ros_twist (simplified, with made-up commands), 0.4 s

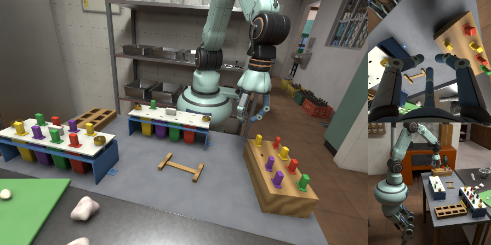R 382 221 153, 0 0 -100, 84 55 0, 28, tips 0 -22 147, 19 11 146, -19 11 147. Base. Camera 947 177 383, -86 -24 -45, -31 95 8

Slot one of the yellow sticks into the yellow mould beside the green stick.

twist: {linear: {x: 0.013, y: 0.115, z: -0.058}, angular: {x: 0.00, y: 0.01, z: -0.34}}
gripper: {position: 0.028}
thumb: {thumb_x: 0.000, thumb_y: 0.000, thumb_z: 0.000}
index: {index_x: 0.000, index_y: 0.000, index_z: 0.000}
middle: {middle_x: 0.000, middle_y: 0.000, middle_z: 0.000}
cmd_vel: {linear: {x: 0.000, y: 0.000}, angular: {z: 0.000}}
